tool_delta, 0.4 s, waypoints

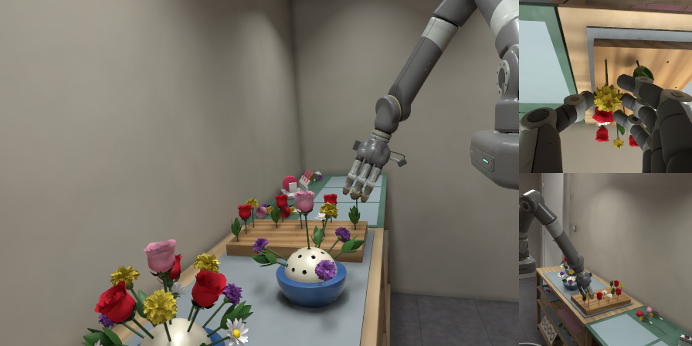R 292 272 1141, -41 91 10, -34 -4 -94, 37, tips 0 -28 175, 30 24 176, 0 32 178, -30 24 177. Base. Camera 426, -1 16 99, 100 9 0

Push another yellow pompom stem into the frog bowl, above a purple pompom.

R479504457500502499485t500508497i500498500m500487497r500498500 B500500500
